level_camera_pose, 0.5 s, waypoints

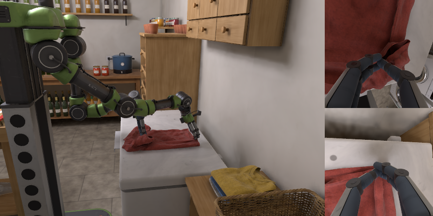R 201 586 1218, 42 86 -29, 14 -38 -91, 0, tips 0 1 144, 12 -3 145, -12 6 147. L -101 578 1221, 21 90 -39, 19 -43 -88, 0, tips 0 5 144, 12 -3 147, -12 -1 147. Base. Camera 1484, 0 32 95, 100 -1 0
R550646555542586471514462409000t500500500i500500500m500500500 L475644555521590461519457412000t500500500i500500500m500500500 B500500500

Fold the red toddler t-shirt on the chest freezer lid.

R550647554t500525483i500481488m500477488 L475644555521590462519458411000t500474483i500522487m500523486
